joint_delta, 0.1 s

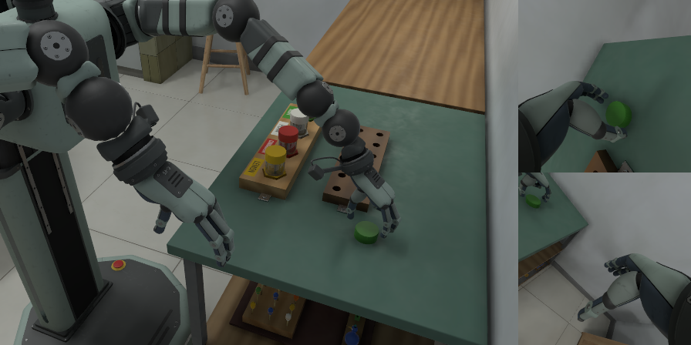R joints 152 51 46 117 62 -4 -29, 492 -265 231, 0 0 -100, 100 0 0, 81, tips 13 -10 103, 18 89 104, 3 90 105, -11 90 102. L joints 107 -4 22 54 13 -16 -20, 695 67 37, -1 0 -100, -96 27 1, 62, tips 13 -2 105, 20 -76 105, 5 -76 105, -8 -34 56. Torso joints 668. Base. Camera 713 -635 667, -27 75 -61, 93 36 3

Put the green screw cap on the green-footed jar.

L484496497487501504502491t500495500i500505500m500505500r500500500 B500500500
